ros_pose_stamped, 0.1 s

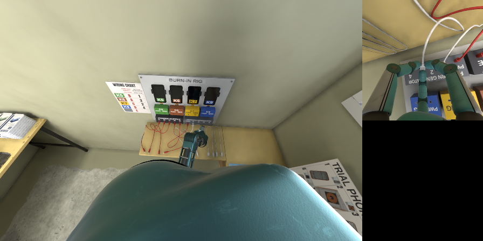R 366 -341 106, 60 -51 -62, 79 27 55, 13, tips 0 -14 152, 12 7 151, -14 8 151. Base. Head -30 57. Camera 90 -34 855, 47 -27 -84, -49 -87 0
pose: {position: {x: 0.3664, y: -0.3406, z: 0.1060}, orientation: {x: 0.603, y: 0.667, z: 0.016, w: 0.437}}
gripper: {position: 0.0126}
thumb: {thumb_x: 0.0000, thumb_y: -0.0137, thumb_z: 0.1516}
index: {index_x: 0.0120, index_y: 0.0069, index_z: 0.1513}
middle: {middle_x: -0.0140, middle_y: 0.0081, middle_z: 0.1508}
base: {forward: 0.0000, left: 0.0000, turn_left: 0.000}
head: {pan: -0.516, tilt: 1.001}

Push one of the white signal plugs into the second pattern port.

pose: {position: {x: 0.3881, y: -0.3477, z: 0.1027}, orientation: {x: 0.514, y: 0.744, z: -0.004, w: 0.427}}
gripper: {position: 0.0000}
thumb: {thumb_x: 0.0000, thumb_y: 0.0000, thumb_z: 0.1447}
index: {index_x: -0.0039, index_y: -0.0045, index_z: 0.1413}
middle: {middle_x: -0.0011, middle_y: 0.0002, middle_z: 0.1429}
base: {forward: 0.0001, left: 0.0000, turn_left: 0.000}
